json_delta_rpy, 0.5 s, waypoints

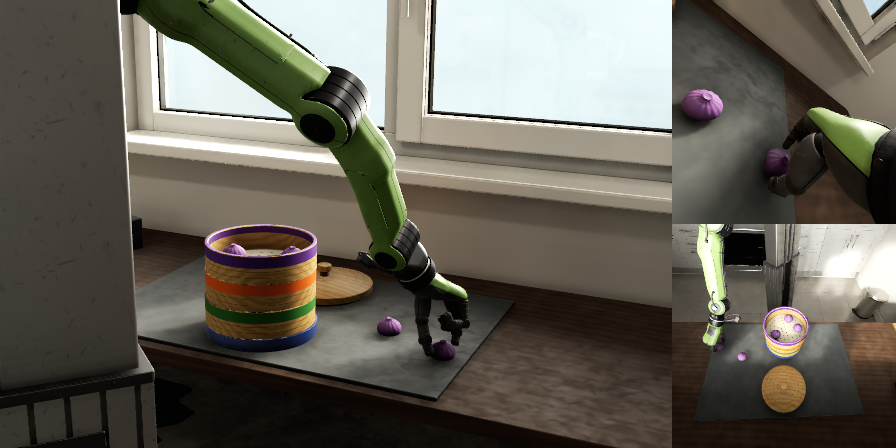R 21 -670 35, -15 -4 -99, 28 -96 0, 31, tips 15 15 124, 15 78 125, 6 44 74, -10 40 66. Camera -1253 105 668, 88 -39 -28, -41 -91 1

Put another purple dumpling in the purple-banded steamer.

{"arm": {"position": {"x": -0.2, "y": 0.0, "z": -4.0}, "rotation": {"roll": -0.3, "pitch": 0.5, "yaw": -0.3}, "grip": 0.07, "thumb": {"thumb_x": 0.8, "thumb_y": 10.2, "thumb_z": -0.9}, "index": {"index_x": 1.0, "index_y": -10.7, "index_z": -0.9}, "middle": {"middle_x": -0.2, "middle_y": 0.0, "middle_z": -2.5}, "ring": {"ring_x": 0.0, "ring_y": 0.0, "ring_z": -2.3}}}
